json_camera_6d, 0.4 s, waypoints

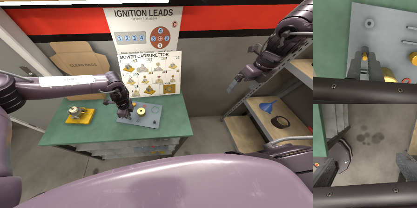R 403 -74 495, 0 57 82, 98 -15 11, 110. L -174 75 656, 0 57 82, 12 -82 57, 12. Base. Camera 631, 0 -57 -82
{"right": {"position": [0.403, -0.074, 0.495], "rotation": [-0.183, -0.806, 0.563, 0.983, -0.150, 0.106], "gripper": 0.110}, "left": {"position": [-0.174, 0.075, 0.656], "rotation": [-0.993, -0.095, 0.068, 0.117, -0.815, 0.567], "gripper": 0.012}, "base": [0.000, 0.000, 0.000]}

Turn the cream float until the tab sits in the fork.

{"right": {"position": [0.403, -0.074, 0.495], "rotation": [-0.183, -0.806, 0.563, 0.983, -0.150, 0.105], "gripper": 0.110}, "left": {"position": [-0.174, 0.072, 0.651], "rotation": [-0.993, -0.096, 0.067, 0.117, -0.816, 0.566], "gripper": 0.018}, "base": [0.000, 0.000, 0.000]}
